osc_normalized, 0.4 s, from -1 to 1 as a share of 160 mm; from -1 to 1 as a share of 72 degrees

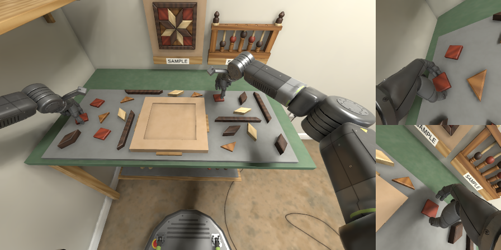R 688 -153 62, 0 0 -100, 99 11 0, 58, tips 15 10 125, 24 83 126, 6 83 125, -10 40 66, -21 39 59. L 535 501 31, 0 0 -100, -83 -56 0, 50, tips 15 -14 125, 23 -79 125, 6 -79 125, -9 -40 66, -21 -39 60. Base. Head 1 47. Camera 108 3 518, 62 1 -78, 1 -100 0

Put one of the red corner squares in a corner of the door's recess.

[0.000, 0.000, 0.000, 0.000, 0.000, 0.000, -0.21, 0.000, 0.000, 0.000, 0.000, 0.000, 0.000, 0.000, 0.000, 0.000, 0.000, 0.000, 0.000, 0.000, 0.000, 0.000, 0.000, -0.001, 0.033, 0.000, 0.000, 0.000, 0.34, 0.000, -0.013, 0.001, 0.000, 0.013, 0.001, 0.000, 0.013, 0.001, 0.000, 0.000, 0.000, -0.001, 0.001, -0.007, 0.000, 0.000, 0.000, 0.000, 0.000]
